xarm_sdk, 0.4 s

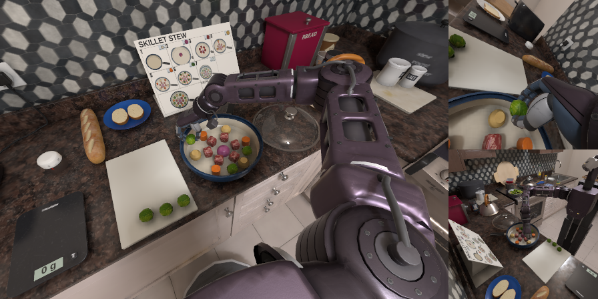R 512 -137 105, 0 0 -100, 59 81 0, 26, tips 12 20 104, 20 59 105, 5 58 105, -8 36 48, -18 34 43. Base. Camera 117 -40 542, 54 -30 -79, -50 -87 0
arm.set_servo_cartesian([511.7, -137.4, 105.1, -179.9, -0.2, 144.2])
arm.set_gripper_position(276)
arm.move_thumb(12.4, 19.9, 104.2)
arm.move_index(19.8, 59.0, 105.1)
arm.move_middle(5.2, 58.3, 104.7)
arm.move_ring(-8.4, 35.7, 47.6)
arm.move_little(-18.0, 34.5, 43.4)
base.move(0.0, 0.0, 0.0)

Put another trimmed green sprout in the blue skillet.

arm.set_servo_cartesian([562.0, -225.9, 103.4, -180.1, -0.1, 141.2])
arm.set_gripper_position(116)
arm.move_thumb(13.3, 27.7, 102.5)
arm.move_index(20.0, 55.3, 104.5)
arm.move_middle(5.1, 55.4, 103.9)
arm.move_ring(-8.5, 35.8, 47.5)
arm.move_little(-18.0, 35.4, 42.5)
